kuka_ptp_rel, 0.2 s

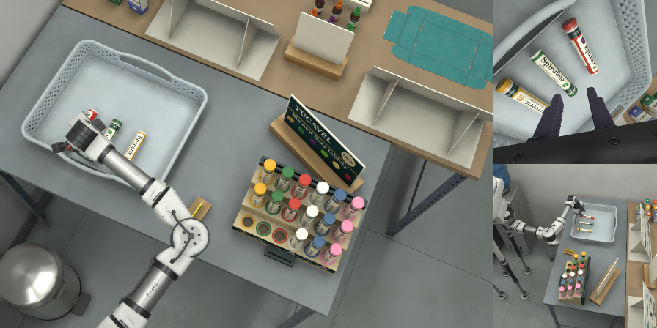R joints 31 92 -80 96 -106 79 -77, 843 192 1008, 43 18 -88, 51 76 41, 35. Torso joints 646. Base. Camera 244 -262 2494, 37 1 -93, 19 -98 7

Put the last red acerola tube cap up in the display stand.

PTP_REL {A1 -5.75, A2 1.83, A3 -2.61, A4 -5.10, A5 0.38, A6 1.74, A7 -5.85}
